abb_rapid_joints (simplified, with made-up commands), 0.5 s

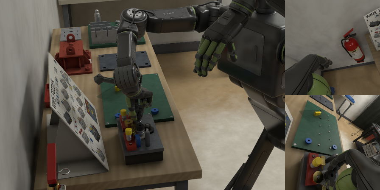R joints 96 18 -107 78 -69 110 19, 446 -140 967, 0 2 -100, -78 -63 -1, 17, tips 15 31 124, 24 62 124, 6 65 125, -10 42 56, -22 42 51. L joints 128 54 -80 113 95 -100 60, 404 212 1278, 0 0 -100, -100 0 0, 96, tips 15 12 123, 21 -106 124, 4 -106 125, -13 -107 122, -28 -104 102. Torso joints 448. Base. Camera 1109 1028 1766, -45 -76 -47, -85 53 -4
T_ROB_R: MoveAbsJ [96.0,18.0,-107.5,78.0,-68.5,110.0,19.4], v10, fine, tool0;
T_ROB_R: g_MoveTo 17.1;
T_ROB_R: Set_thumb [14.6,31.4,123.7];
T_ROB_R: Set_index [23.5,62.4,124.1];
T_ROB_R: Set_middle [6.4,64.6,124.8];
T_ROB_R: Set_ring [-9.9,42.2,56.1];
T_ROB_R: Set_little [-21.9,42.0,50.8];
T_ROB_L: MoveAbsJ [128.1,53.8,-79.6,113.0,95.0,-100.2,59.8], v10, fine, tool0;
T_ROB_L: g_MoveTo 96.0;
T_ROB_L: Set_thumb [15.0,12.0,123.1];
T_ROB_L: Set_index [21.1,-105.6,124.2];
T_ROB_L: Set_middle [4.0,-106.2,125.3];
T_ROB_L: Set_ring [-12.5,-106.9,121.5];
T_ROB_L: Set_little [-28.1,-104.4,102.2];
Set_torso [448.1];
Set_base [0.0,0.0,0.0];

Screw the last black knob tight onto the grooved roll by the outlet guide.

T_ROB_R: MoveAbsJ [93.9,31.6,-104.5,77.8,-49.3,90.2,68.0], v150, fine, tool0;
T_ROB_R: g_MoveTo 2.1;
T_ROB_R: Set_thumb [17.6,52.5,115.8];
T_ROB_R: Set_index [22.3,54.6,121.5];
T_ROB_R: Set_middle [5.7,52.5,120.0];
T_ROB_R: Set_ring [-10.2,42.3,56.0];
T_ROB_R: Set_little [-21.4,41.4,51.0];
T_ROB_L: MoveAbsJ [128.2,53.9,-79.5,113.1,95.1,-100.3,59.8], v10, fine, tool0;
